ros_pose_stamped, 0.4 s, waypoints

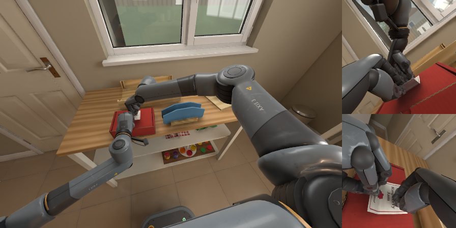R 645 83 91, 0 1 -100, 51 86 1, 0, tips 16 42 123, 24 51 124, 6 49 124, -13 52 121. L 578 96 109, 71 -2 -71, -71 0 -71, 0, tips 17 -36 124, 24 -49 124, 6 -51 124, -13 -47 120. Base. Camera 128 -18 566, 69 -16 -71, -22 -97 0
right_pose: {position: {x: 0.6449, y: 0.0827, z: 0.0907}, orientation: {x: 0.263, y: 0.965, z: 0.006, w: 0.000}}
right_gripper: {position: 0.0000}
right_thumb: {thumb_x: 0.0162, thumb_y: 0.0422, thumb_z: 0.1226}
right_index: {index_x: 0.0238, index_y: 0.0508, index_z: 0.1243}
right_middle: {middle_x: 0.0056, middle_y: 0.0494, middle_z: 0.1240}
right_ring: {ring_x: -0.0130, ring_y: 0.0517, ring_z: 0.1211}
left_pose: {position: {x: 0.5782, y: 0.0962, z: 0.1088}, orientation: {x: -0.652, y: 0.655, z: -0.276, w: 0.265}}
left_gripper: {position: 0.0000}
left_thumb: {thumb_x: 0.0169, thumb_y: -0.0360, thumb_z: 0.1237}
left_index: {index_x: 0.0236, index_y: -0.0490, index_z: 0.1244}
left_middle: {middle_x: 0.0056, middle_y: -0.0510, middle_z: 0.1244}
left_ring: {ring_x: -0.0126, ring_y: -0.0467, ring_z: 0.1200}
base: {forward: 0.0000, left: 0.0000, turn_left: 0.000}

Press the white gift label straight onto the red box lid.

right_pose: {position: {x: 0.6448, y: 0.0819, z: 0.0866}, orientation: {x: 0.263, y: 0.965, z: 0.004, w: 0.000}}
right_thumb: {thumb_x: 0.0188, thumb_y: 0.0553, thumb_z: 0.1174}
right_index: {index_x: 0.0228, index_y: 0.0424, index_z: 0.1207}
right_middle: {middle_x: 0.0056, middle_y: 0.0461, middle_z: 0.1225}
right_ring: {ring_x: -0.0135, ring_y: 0.0523, ring_z: 0.1211}
left_pose: {position: {x: 0.5787, y: 0.0962, z: 0.1086}, orientation: {x: -0.652, y: 0.655, z: -0.276, w: 0.265}}
left_gripper: {position: 0.0132}
left_thumb: {thumb_x: 0.0170, thumb_y: -0.0262, thumb_z: 0.1236}
left_index: {index_x: 0.0247, index_y: -0.0646, index_z: 0.1246}
left_middle: {middle_x: 0.0056, middle_y: -0.0626, middle_z: 0.1243}
left_ring: {ring_x: -0.0137, ring_y: -0.0622, ring_z: 0.1209}
base: {forward: -0.0001, left: 0.0000, turn_left: 0.000}
